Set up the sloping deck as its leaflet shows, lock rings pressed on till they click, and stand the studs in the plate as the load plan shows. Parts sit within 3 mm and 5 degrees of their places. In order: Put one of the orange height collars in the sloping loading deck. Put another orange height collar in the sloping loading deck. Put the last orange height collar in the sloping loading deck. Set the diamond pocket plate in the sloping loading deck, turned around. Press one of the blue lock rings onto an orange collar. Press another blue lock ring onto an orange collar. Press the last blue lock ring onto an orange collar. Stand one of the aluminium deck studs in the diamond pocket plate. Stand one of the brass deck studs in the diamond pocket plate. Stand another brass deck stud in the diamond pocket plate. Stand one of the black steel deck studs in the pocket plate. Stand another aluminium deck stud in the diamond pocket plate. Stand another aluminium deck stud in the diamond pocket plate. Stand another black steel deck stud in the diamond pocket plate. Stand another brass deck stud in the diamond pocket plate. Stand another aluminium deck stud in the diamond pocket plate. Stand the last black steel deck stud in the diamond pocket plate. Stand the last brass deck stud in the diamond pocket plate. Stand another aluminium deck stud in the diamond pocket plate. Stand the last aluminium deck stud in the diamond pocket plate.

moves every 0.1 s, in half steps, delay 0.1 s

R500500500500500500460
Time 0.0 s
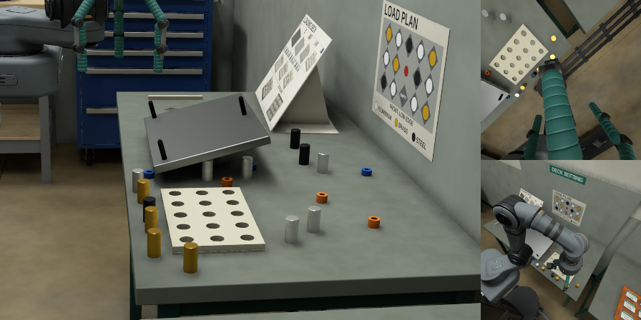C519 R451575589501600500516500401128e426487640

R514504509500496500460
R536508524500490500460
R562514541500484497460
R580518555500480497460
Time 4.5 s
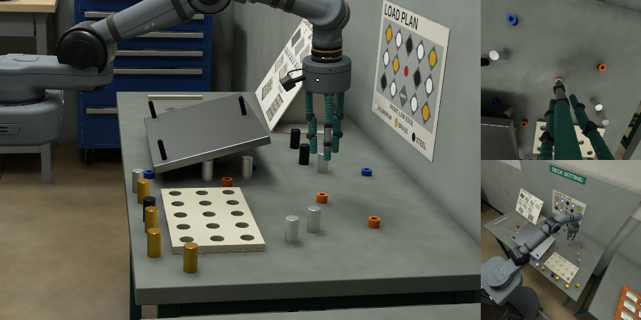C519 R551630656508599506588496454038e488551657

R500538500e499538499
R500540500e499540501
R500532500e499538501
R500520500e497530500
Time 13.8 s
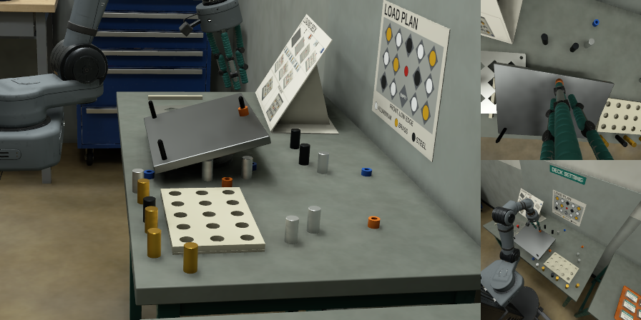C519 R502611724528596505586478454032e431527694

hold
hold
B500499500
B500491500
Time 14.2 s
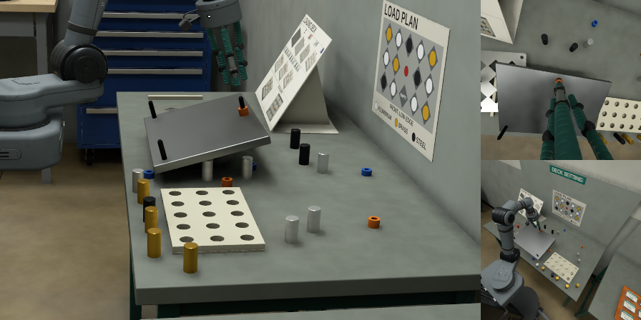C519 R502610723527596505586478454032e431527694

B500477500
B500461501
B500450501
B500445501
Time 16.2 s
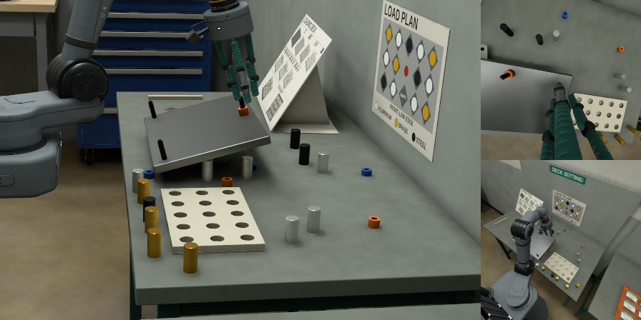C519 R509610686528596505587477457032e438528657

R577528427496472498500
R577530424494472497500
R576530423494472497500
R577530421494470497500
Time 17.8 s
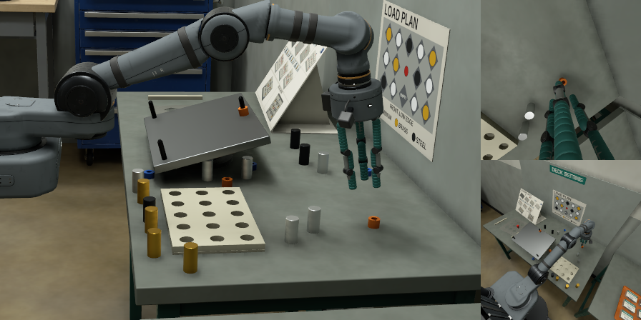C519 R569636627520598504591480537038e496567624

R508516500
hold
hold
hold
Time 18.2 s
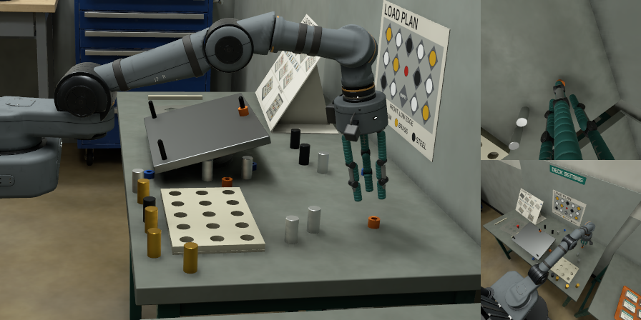C519 R571640626521598504590480538038e498571624

hold
hold
R508526500499500501500
R514550501
R514560503
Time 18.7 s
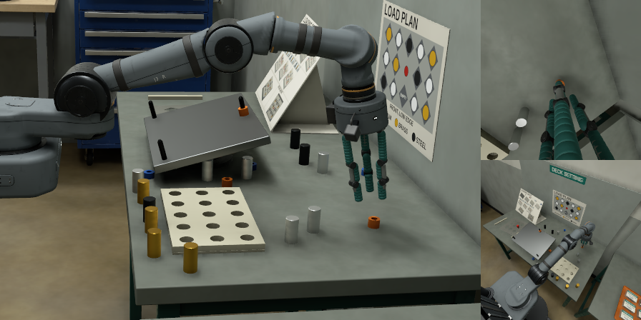C519 R572642626521598503590480537038e498573624

R513550502
R510538502
R508528500
R506516500
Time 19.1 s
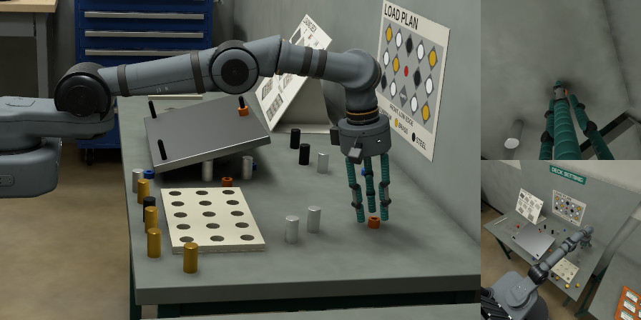C519 R574653626520598503591480537038e501582625

R503504500
hold
R500500500500500500477
hold
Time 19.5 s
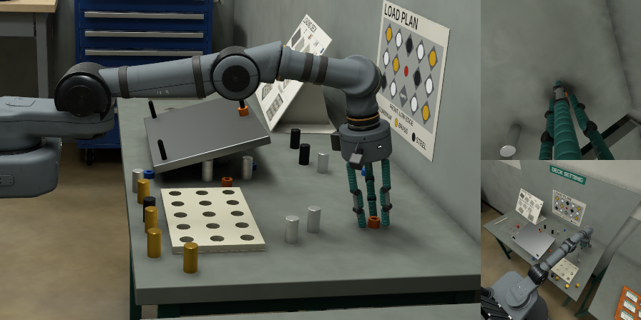C519 R575655626520598503591480538038e501584625

hold
hold
hold
hold
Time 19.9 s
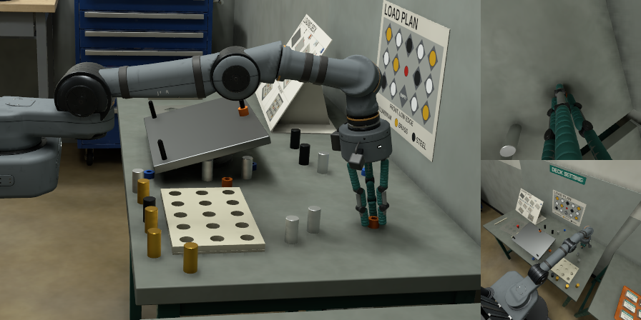C519 R575655626520598503591480538024e501584625

hold
hold
R500500500500500500490
hold
Re498500491
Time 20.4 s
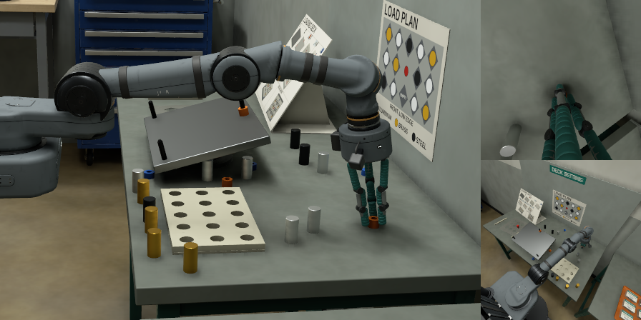C519 R575655626520598503591480538023e501584625

R499496501
R487470501
R473442506501502499500
R453440516503508497500e452390487
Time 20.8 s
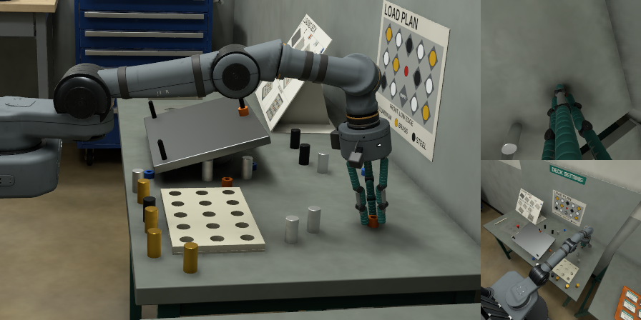C519 R574653627520598503591480538023e500581623

R434458525503512497500
R421470532503514497500
R409472537503516497500
R402472541504518499500
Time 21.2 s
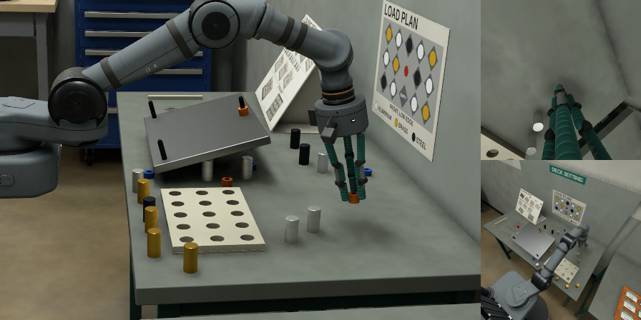C519 R562643631524597503592476530023e488557622

R399472541504518499500
R399472541504518499500
R402472541501518499500
R402472541501518499500
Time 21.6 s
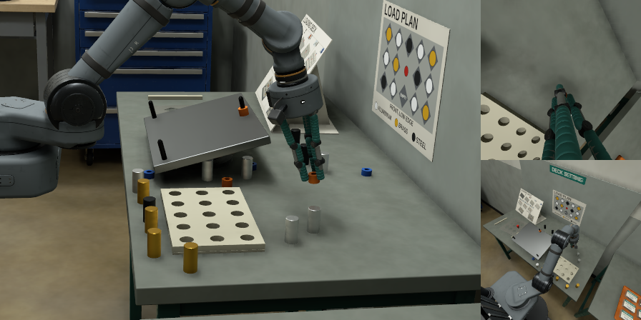C519 R541636640529596503594471517023e470540623

R400472542503518500500
R400472542503518500500
R402472541501518499500
R402474541503518497500
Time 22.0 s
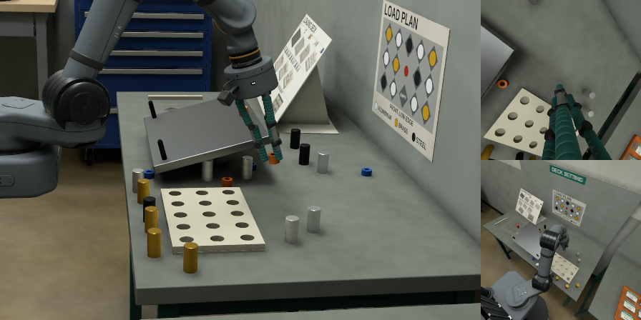C519 R520630649532595501595468503023e452531625

R402474541503518497500
R402472541501520499500
R402470544501520499500
R402470544500518497500
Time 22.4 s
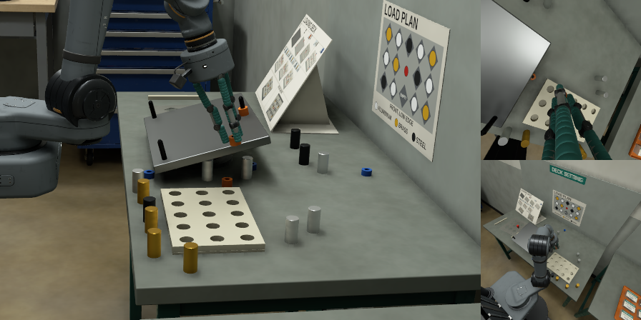C519 R499624657536593499593464489023e436526623

R402472541502518496500
R402472541503520497500e489500494
R402472544501520499500e508500503
R402474544501520499500e513500520
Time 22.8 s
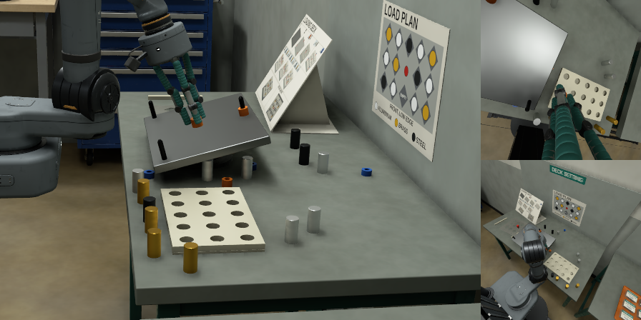C519 R478618666539592497589461476023e429525620

R400476542503520497500
R419492536503518497500
R456522523500512500500
R492544510499506501500
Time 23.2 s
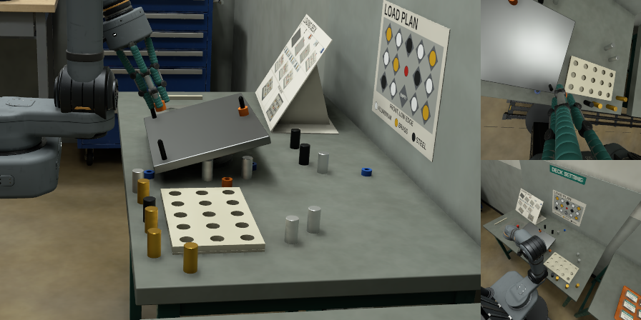C519 R458613675542591494583459463023e430525625

R511544501
R511532498
hold
hold
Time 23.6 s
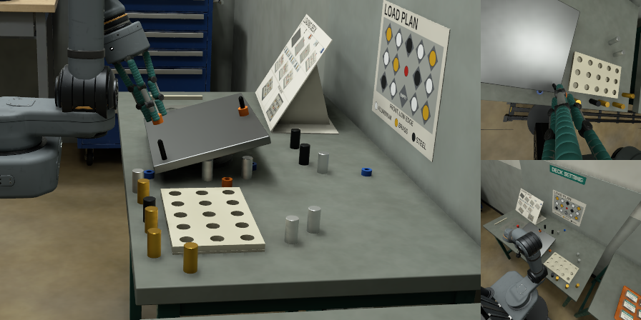C519 R459621676541591492583459461023e430525632

R500500500
hold
hold
hold
R497520497501498504500
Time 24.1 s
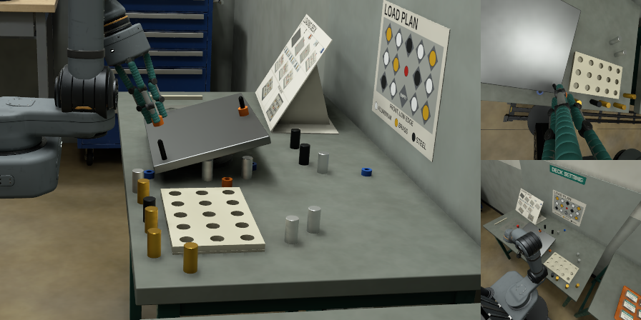C519 R459622676541591492583459461023e430525632

R496538496504498507500
R499536496504498507500
R501526499
R504524499
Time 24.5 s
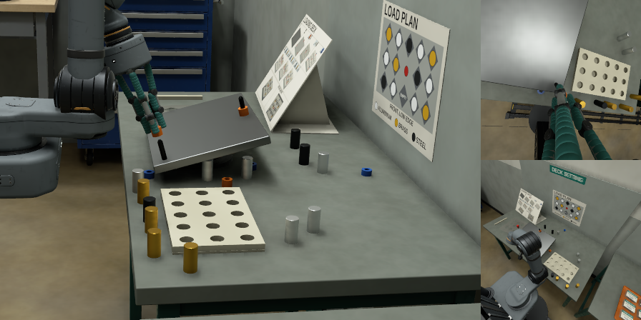C519 R458628675538592494585463462023e430526632

R506528500
R510538502
R511552501
R508546500
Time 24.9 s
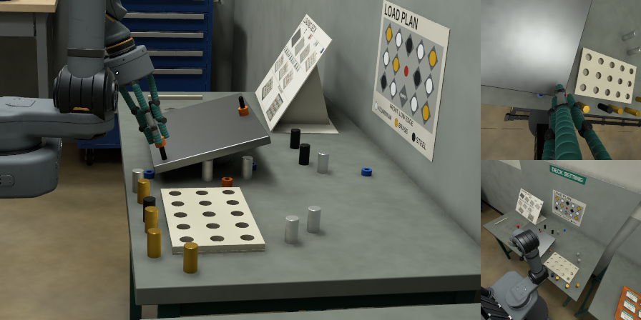C519 R461635676538592495584463462023e430526637

R504534499e505512520
R499518499
hold
hold
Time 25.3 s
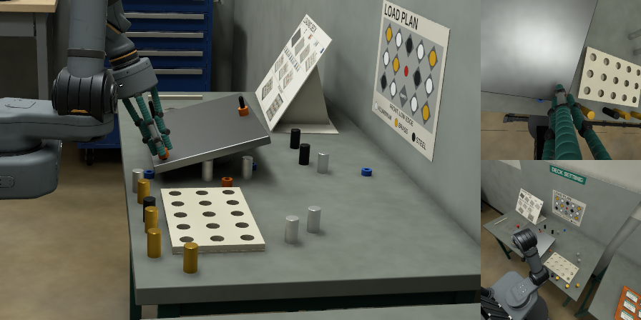C519 R462641676538592495584463461023e431529642

hold
R499500501500500500500
hold
hold
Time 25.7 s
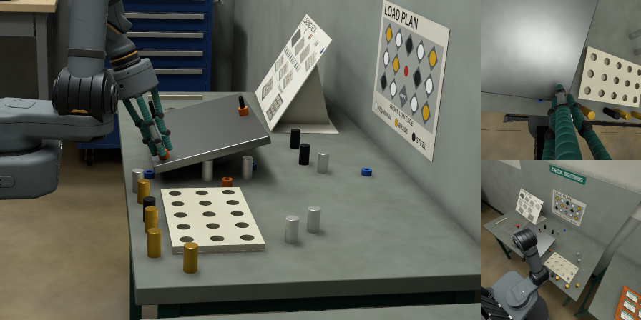C519 R462641676538592495584463461023e431529642

hold
R500500500
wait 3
R500500500500500500514
R500500500500500500510
hold
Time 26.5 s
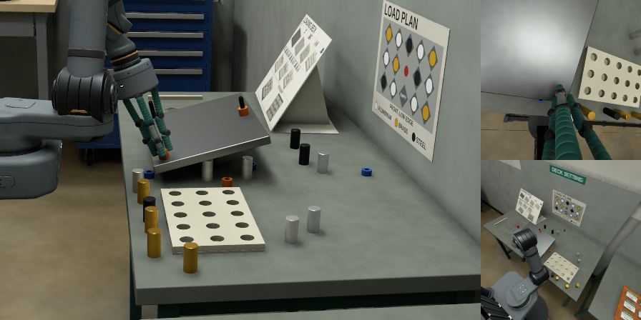C519 R462641676538592495585463461025e431529642

hold
hold
hold
R486470502
R473438503500502500474
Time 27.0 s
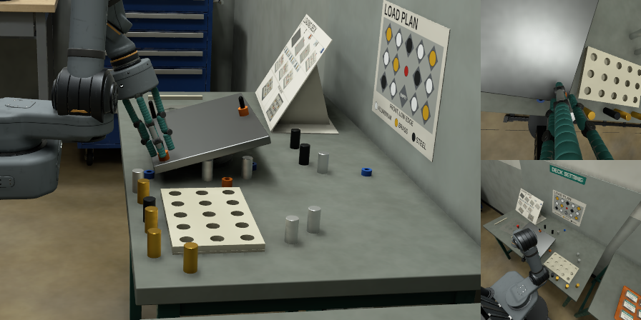C519 R462641676538592495585463461033e431529642

R472424499503504503500
R483430491505506509500
R502454485511512515500
R518482478516520518500
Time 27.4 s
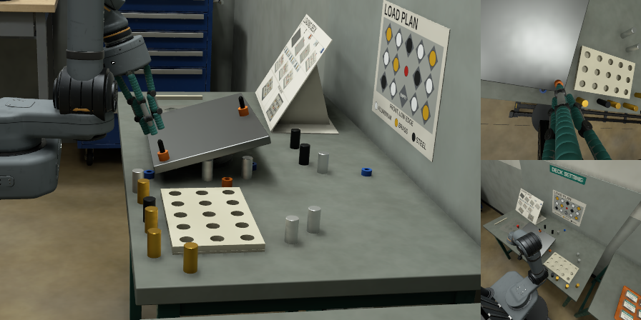C519 R457627675535594496585467459018e430526629

R528496474519522521500
R534498472520522522500
R535500470520522522500
R535500470522522521500
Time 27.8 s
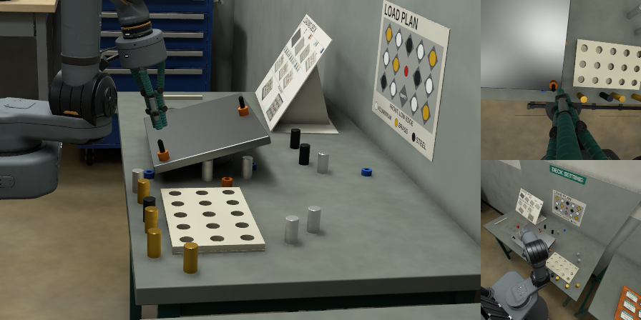C519 R462625670521598505581486443004e430526618

R534500472522522521500
R534500472522522521500
R535502470520522519500
R535502470520522519500
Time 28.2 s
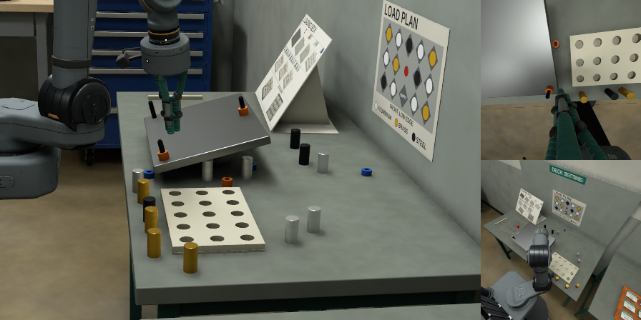C519 R469625664506598518571509430004e430526612

R534500472520522522500
R534500472520522522500
R534500472522522521500
R534500472520522519500
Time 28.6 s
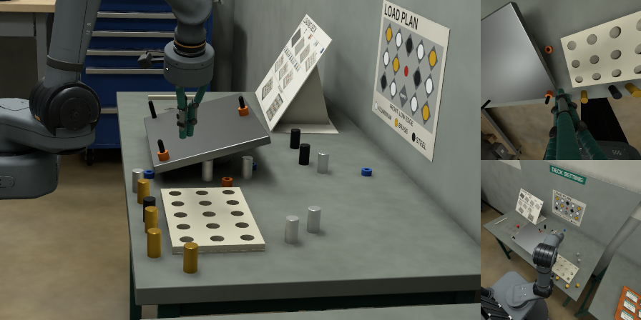C519 R477624658495594533556530422004e436527610

R534500472520522519500
R534500472522522521500
R535500473520522522500
R535500473520522522500
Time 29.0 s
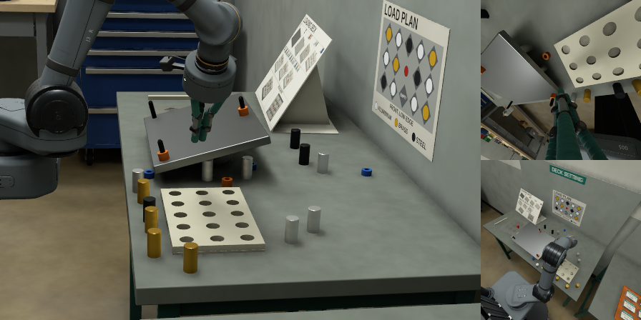C519 R484624653488586549537550421004e445530605

R535500473520522519500
R534500472520522519500
R534498472522522521500
R534500475520522519500
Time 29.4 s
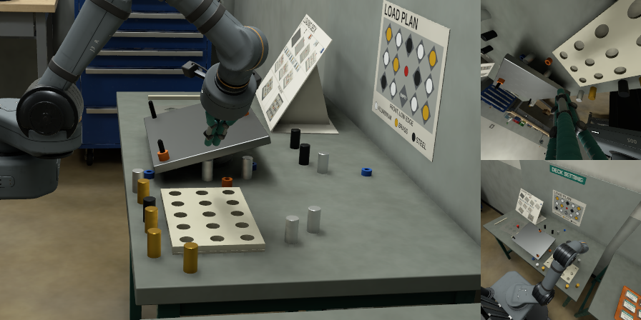C519 R492624647484575564515566426004e456536598

R525512486515518516500
R516522499511512512500
R505530512505506506500
R499530514
